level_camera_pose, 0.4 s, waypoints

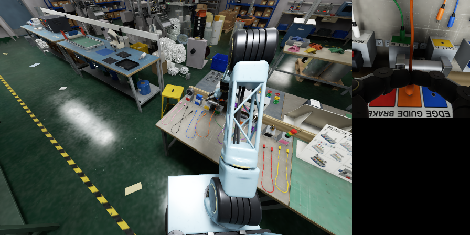R 382 717 797, 10 96 27, -85 -5 52, 0, tips 0 -13 158, 30 106 170, 0 8 161, -30 107 170. Base. Camera 901, 0 76 65, 100 0 0
R596679449510596527415495552000t500500500i500500500m500500500r500500500 B500500500

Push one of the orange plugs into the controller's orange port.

R596679452510596527415495552000t500503498i500501499m500495496r500500499
